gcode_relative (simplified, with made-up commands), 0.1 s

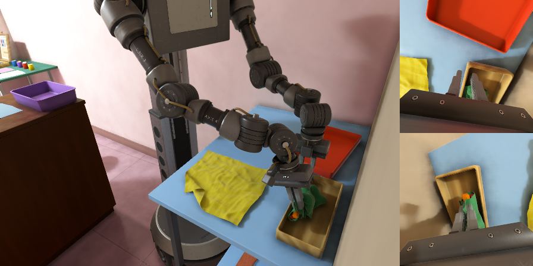R 660 -66 80, 33 9 -94, -90 -27 -34, 5. L 575 113 63, 1 0 -100, 96 28 1, 22. Base. Camera 920 -577 623, -71 51 -49, 61 79 -7

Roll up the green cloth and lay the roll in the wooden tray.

T1 G91 G1 X0.0 Y0.0 Z0.0 A0.0 B0.0 C0.0 S7.0
T2 G91 G1 X0.5 Y0.0 Z-7.0 A0.0 B0.2 C0.0 S21.1
